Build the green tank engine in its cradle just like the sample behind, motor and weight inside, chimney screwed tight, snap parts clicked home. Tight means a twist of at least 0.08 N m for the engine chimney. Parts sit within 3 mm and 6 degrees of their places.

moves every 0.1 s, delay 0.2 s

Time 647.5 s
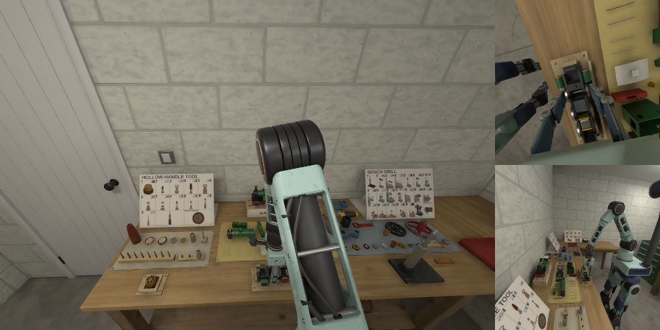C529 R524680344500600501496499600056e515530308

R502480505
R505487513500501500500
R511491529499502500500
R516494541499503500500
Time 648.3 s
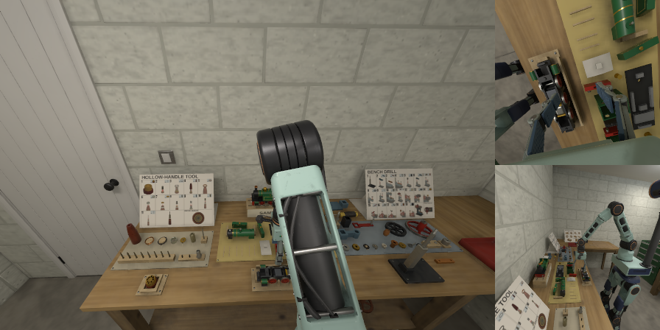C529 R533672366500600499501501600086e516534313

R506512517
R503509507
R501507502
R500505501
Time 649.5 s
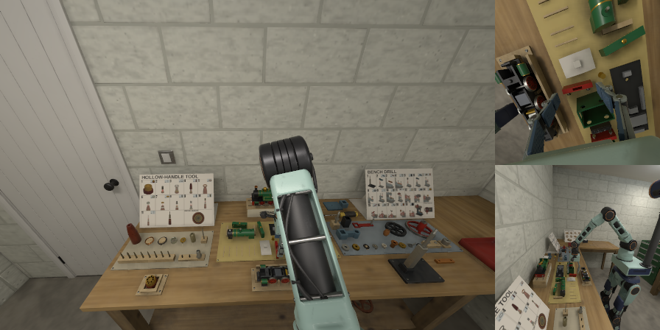C529 R536680374500600500503500600086e518542321

R500510500
R500506500
R500502500
hold
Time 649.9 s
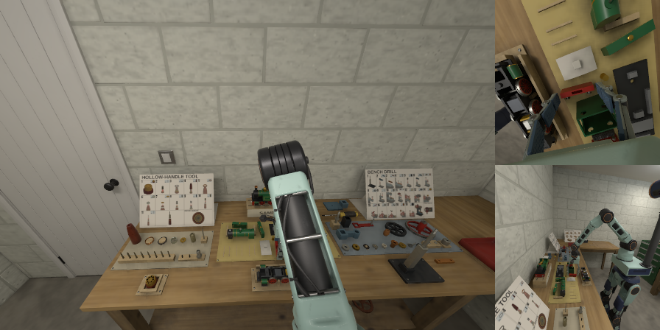C529 R536685374501600500504500600086e517545324

R500500500500500500476
R500500500
hold
hold
hold
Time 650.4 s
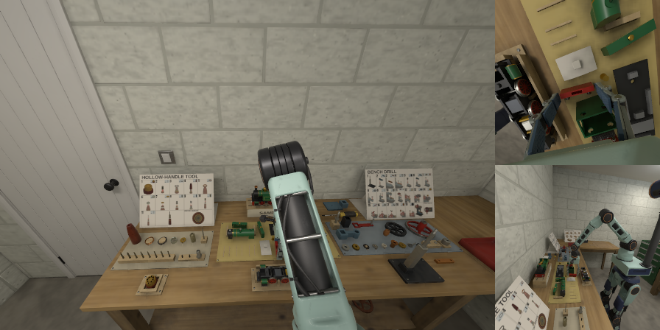C529 R536685374501600500504500600074e517545324

hold
hold
hold
R500497500
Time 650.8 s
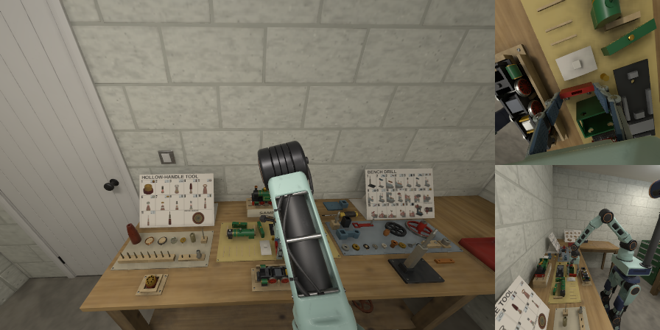C529 R536685374501600500504500600073e517545324

R500490500
R503469497
R506451494
R509455490499499500500
R512471487
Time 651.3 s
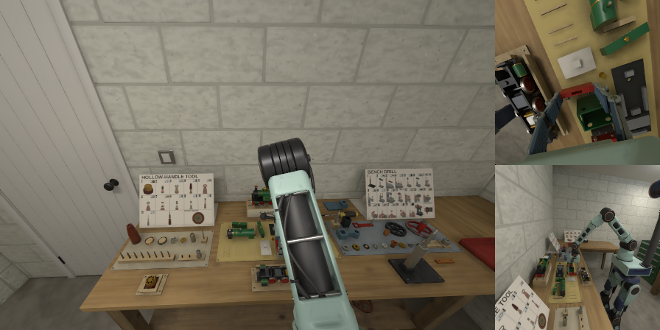C529 R537675373501600501504499600073e518537316

R522484478499498500500
R534492468
R541499461499498501500
R541505459499497500500
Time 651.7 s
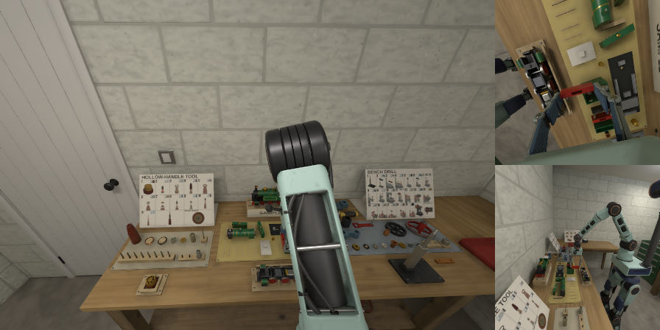C529 R545663365501600500501500600073e523529308

R536509464499497500500
R529512471499498500500
R520512481
R510511490
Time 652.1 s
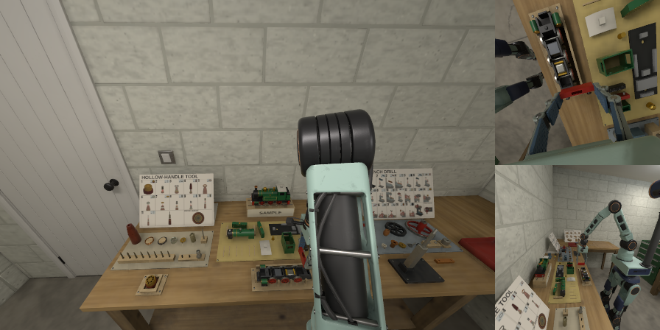C529 R562666349499600500497500600073e533526305

R504508496500499499500
R501506499
R500504500
hold
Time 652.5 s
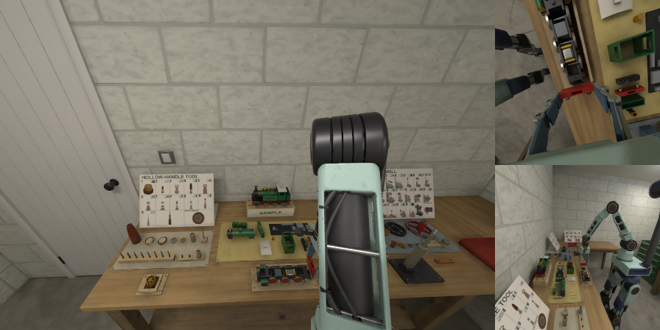C529 R566670345500600500496500600073e536527307

R499501500
hold
hold
hold
hold
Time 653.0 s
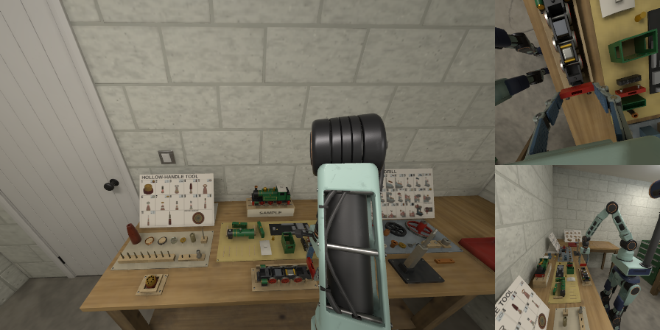C529 R566671345500600500496500600073e536528307

R500500501500501500500
hold
R499502501500501500500
R499504500
R500505500
R500505500
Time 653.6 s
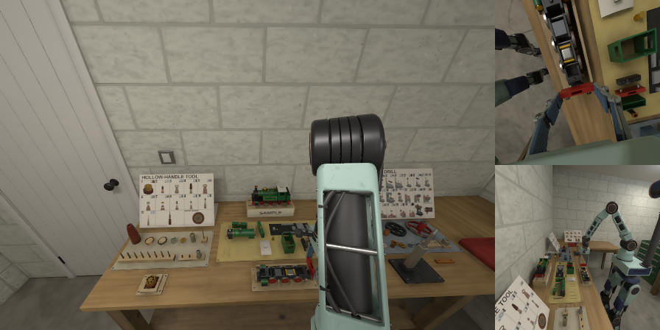C529 R565672346500600500498500600073e536528308

R500504500
R500504500
R500505500
R500505500
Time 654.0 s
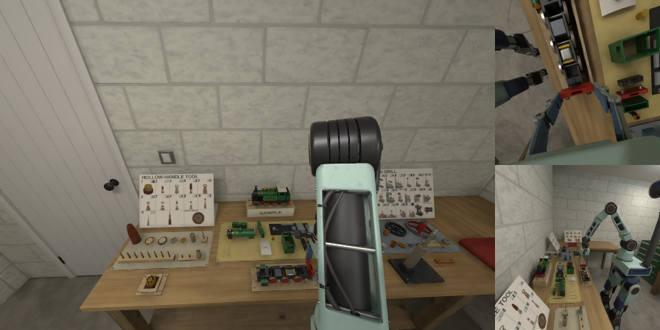C529 R565674346500600500498500600073e536529309

R500505500
R500505500
R500505500
R500504500
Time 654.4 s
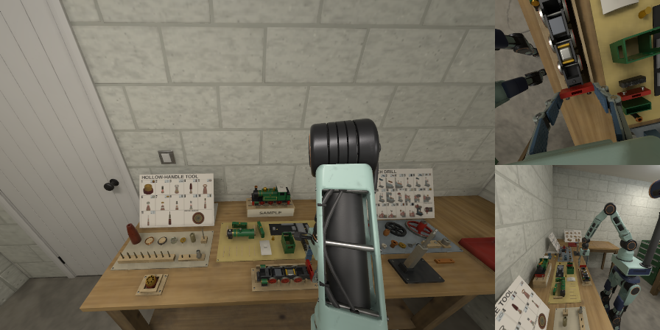C529 R565676346500600500498500600073e537531311

R500504500
R500505500
R500505500
R500505500
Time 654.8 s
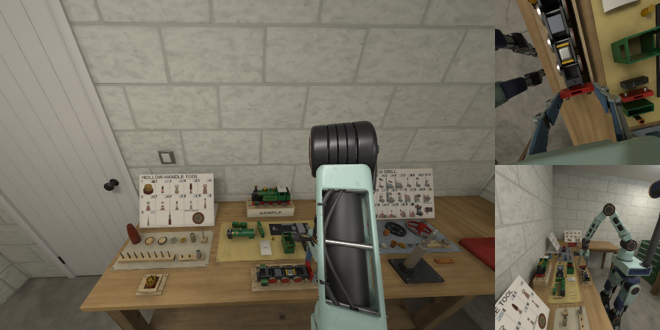C529 R565678346500600500498500600073e538532312

R500504500
hold
R500500500
hold
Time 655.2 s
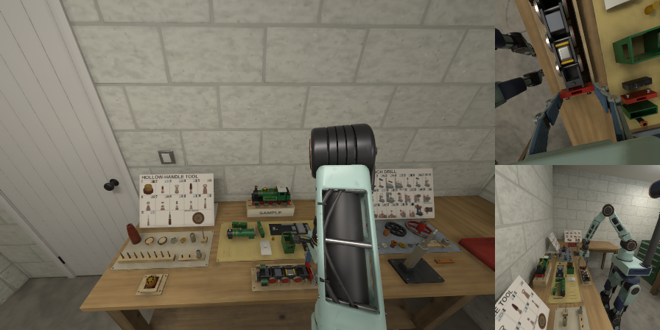C529 R565680346500600500498500600073e539533313

hold
hold
hold
hold
R500500500500500500510
R500500500500500500507
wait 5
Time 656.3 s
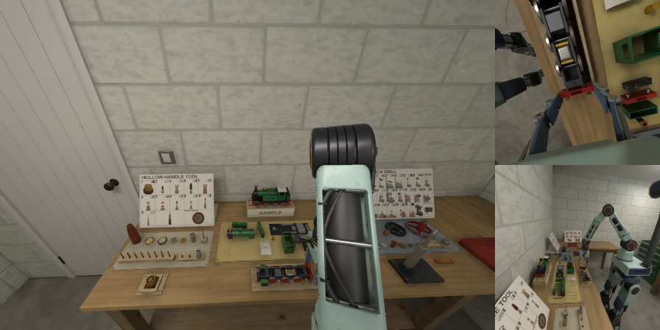C529 R565680346500600500498500600079e538533313

hold
hold
R500493500
R500484501500500500506
R503481507
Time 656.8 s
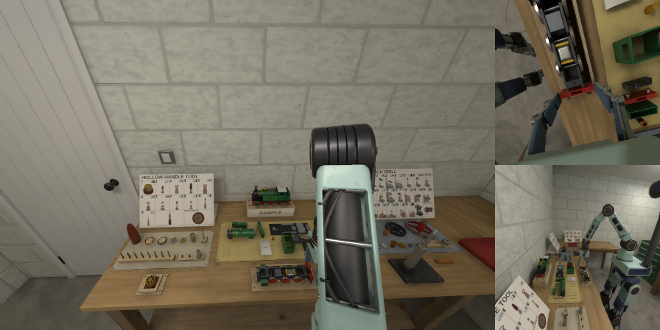C529 R565680345500600500498500600080e538532313

R506484516
R511488532
R517493544
R519500550500499500500
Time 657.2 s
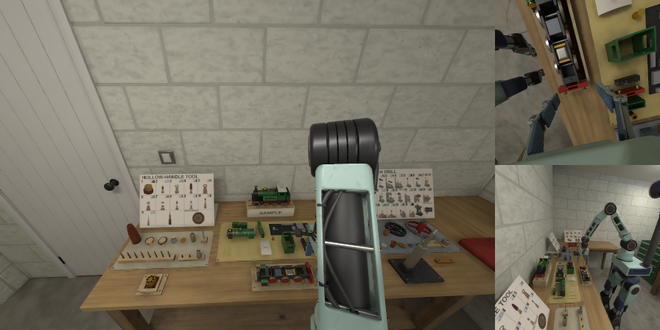C529 R567672351500600500498500600086e536531312

R519505551
R516509544
R513512536501499499500
R509512523
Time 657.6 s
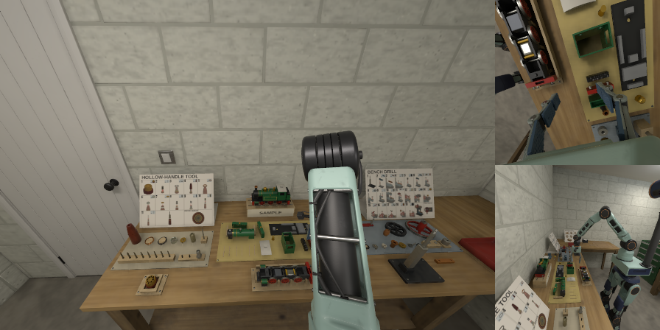C529 R575672372500600499497501600086e539543323

R505510512
R502507505
R500505502
R500503501
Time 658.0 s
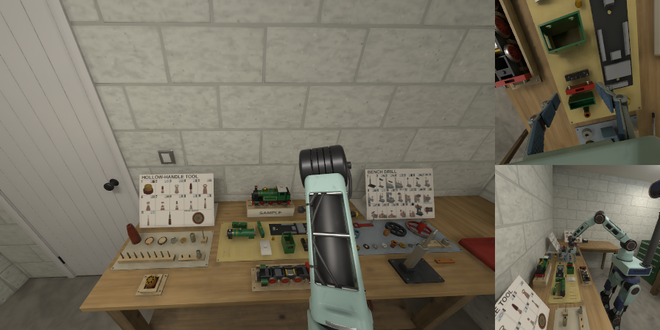C529 R579677381500600499496501600086e541549328

R500502500
hold
R500501500
hold
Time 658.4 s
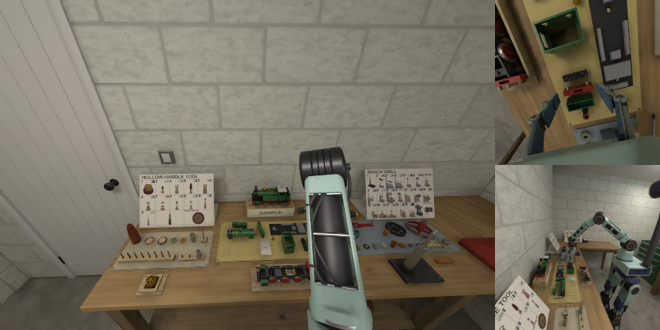C529 R579679381500600500496500600086e541549328

hold
R499507500
R499514501
R500515501500500501500
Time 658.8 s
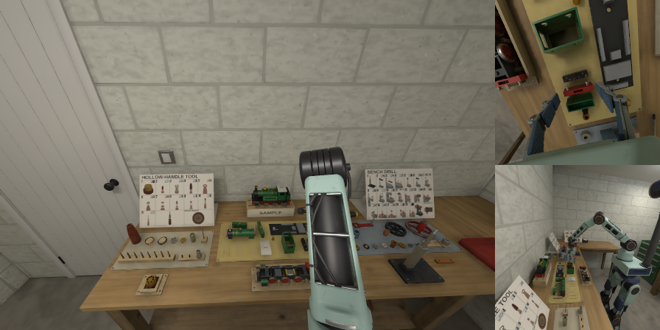C529 R579679382500600500496500600086e541550329

R500511500
R500506500
hold
hold
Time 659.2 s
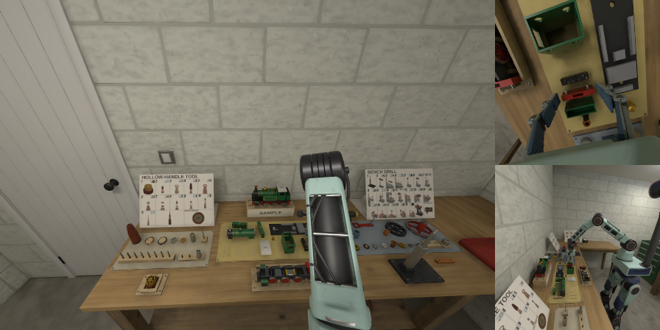C529 R578685382499600500496500600086e542553330

R500499500500500500476
hold
R500500500
hold
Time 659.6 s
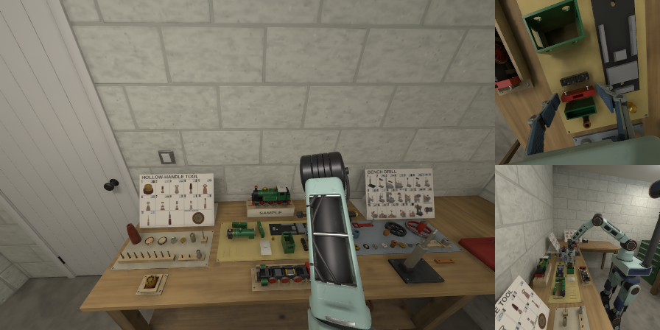C529 R578685382499600500496500600081e542553330

hold
hold
hold
hold
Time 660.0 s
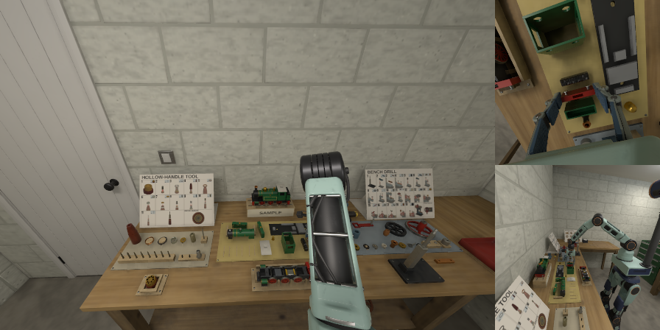C529 R578685382500600500496500600073e542553330

R500498500
R499492499
R491475495
R480460489
R469456483
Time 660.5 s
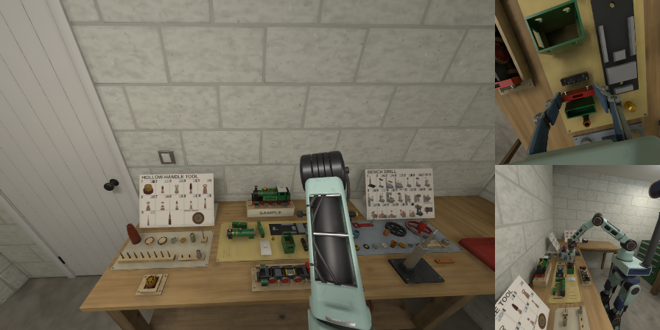C529 R578682381499600500496500600073e541549328

R463465479
R461477479
R461487479
R454494475
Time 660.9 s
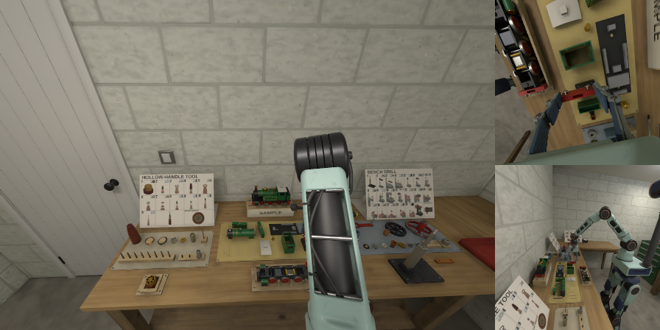C529 R564665374500600501496499600073e531535316

R448498471
R445501470
R444503469
R445505469
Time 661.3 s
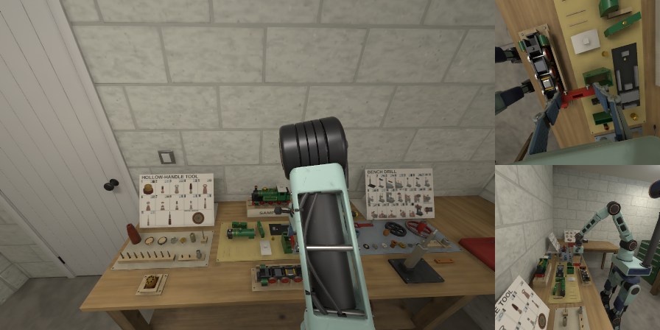C529 R543663362500600500496500600073e520527306

R447507471
R452509474
R460510478
R473509485
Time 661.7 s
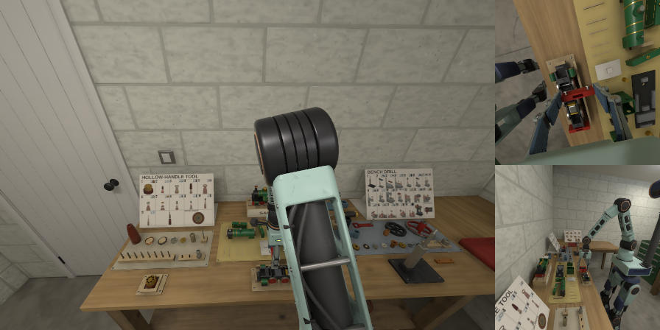C529 R520666349501600500496500600073e511524297

R485508492
R494507497
R499506499
R500504500
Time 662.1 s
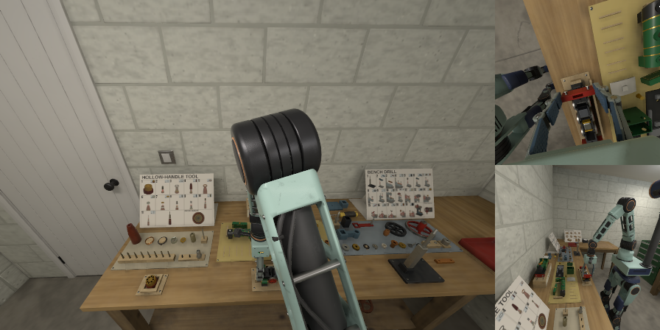C529 R509670343500600500496500600073e507525297

hold
hold
R500501500
hold
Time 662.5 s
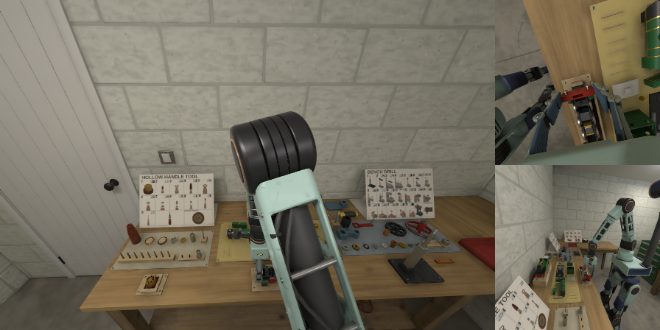C529 R509671343500600500496500600073e507526298

hold
hold
R501499500500501500500
R502500500
R502501500
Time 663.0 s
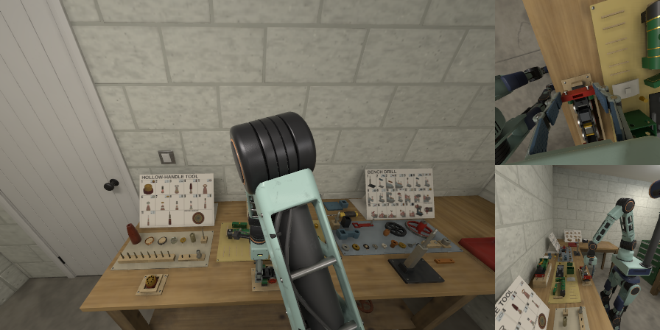C529 R510671343500600500497500600073e507526298

R501503500
R500505500
R500505500
R500505500500500501500
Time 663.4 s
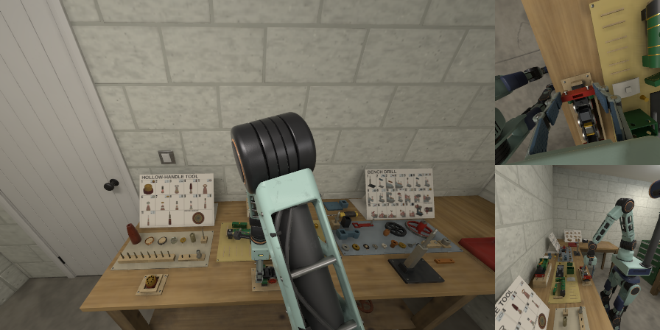C529 R510672343500600500497500600073e507527299

R500504499
R500505500
R500505500
R500505500
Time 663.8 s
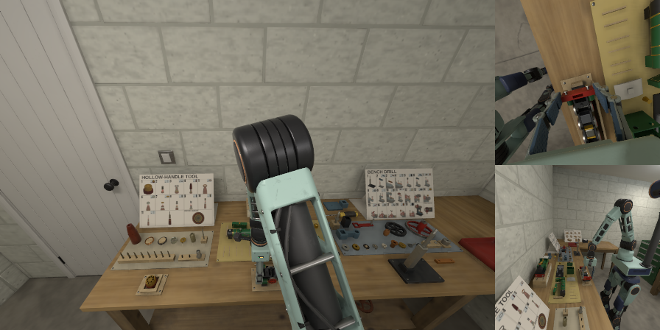C529 R510675343499600500497500600073e507528301

R500505500
R500505500
R500504500
R500504500
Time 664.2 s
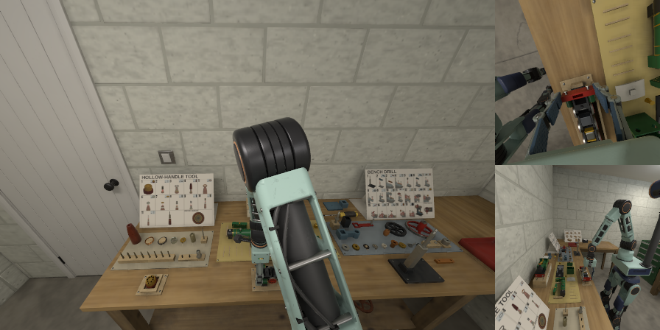C529 R510677343499600500497500600073e507529303

R500505500
R500505500
R500505500
R500503500
